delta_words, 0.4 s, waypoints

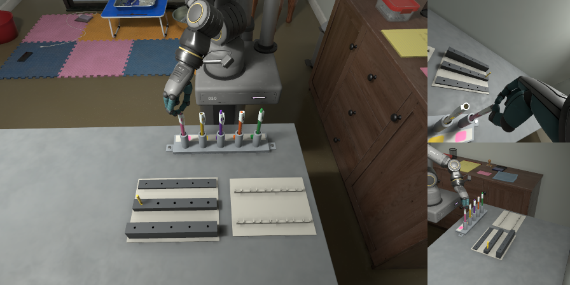R -93 456 453, -7 99 -8, -63 -10 -77, 0, tips 15 30 91, 16 44 92, 6 36 57. Base. Camera 602, -1 79 62, 100 2 0

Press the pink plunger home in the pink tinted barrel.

R down 4 tipaway 0 open 1t502516491i503485489m500501497 B500500500
